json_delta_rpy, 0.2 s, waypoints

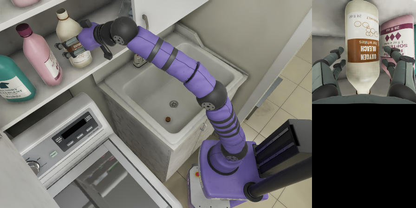R 705 -226 853, 82 -35 -45, 40 92 0, 96, tips 18 -56 147, 18 56 147, -18 56 147, -18 -56 147. Camera 397 338 1353, 2 -53 -85, -100 -4 0

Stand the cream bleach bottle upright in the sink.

{"arm": {"position": {"x": 0.1, "y": -0.1, "z": -0.2}, "grip": 0.70, "thumb": {"thumb_x": 0.0, "thumb_y": 7.5, "thumb_z": 0.0}, "index": {"index_x": 0.0, "index_y": -3.0, "index_z": 0.0}, "middle": {"middle_x": 0.0, "middle_y": -3.0, "middle_z": 0.0}, "ring": {"ring_x": 0.0, "ring_y": 3.0, "ring_z": 0.0}}}
